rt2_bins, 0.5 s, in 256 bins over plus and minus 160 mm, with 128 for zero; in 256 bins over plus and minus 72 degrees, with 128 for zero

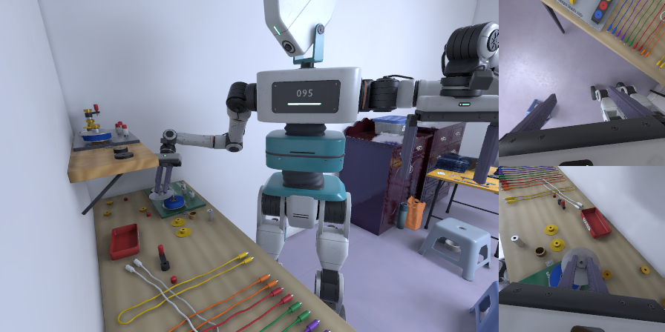R 138 -584 104, 65 14 -74, 22 -98 0, 24. L 349 311 318, 0 0 -100, 0 -100 0, 128. Base. Camera 935 51 515, -91 -27 -32, -28 96 -3

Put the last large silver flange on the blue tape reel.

0 100 148 125 128 128 133 224 128 128 128 128 128 128 0 128 128 128
